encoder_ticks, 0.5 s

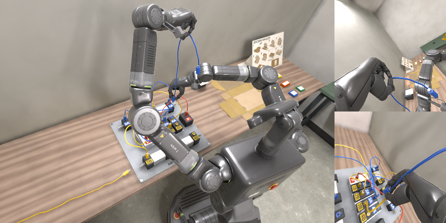R joints 115 7 -94 82 96 -53 34, 483 155 1103, -4 13 -99, 67 74 7, 6, tips 15 33 124, 23 58 127, 6 51 125, -11 43 56, -22 42 51. L joints -38 142 93 55 148 -78 -26, 447 160 1484, 19 -52 -83, -33 76 -56, 0, tips 17 -38 107, 19 -52 108, 7 -45 63, -10 -43 56, -22 -42 51. Torso joints 275. Base. Camera -171 534 1863, 57 -31 -76, -37 -93 10
3353,2129,976,2982,3142,1450,2433,6,15,33,124,23,58,127,6,51,125,-11,43,56,-22,42,51,1617,3659,3110,2670,3729,1161,1757,0,17,-38,107,19,-52,108,7,-45,63,-10,-43,56,-22,-42,51,275,0,0,2048

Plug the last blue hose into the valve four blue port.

3244,2181,933,2991,3069,1543,2306,0,17,50,119,22,45,123,6,45,122,-10,43,56,-21,41,51,1614,3562,3002,2902,3611,1283,1859,0,18,-47,102,20,-44,103,7,-44,63,-11,-42,56,-21,-41,52,275,0,0,2048
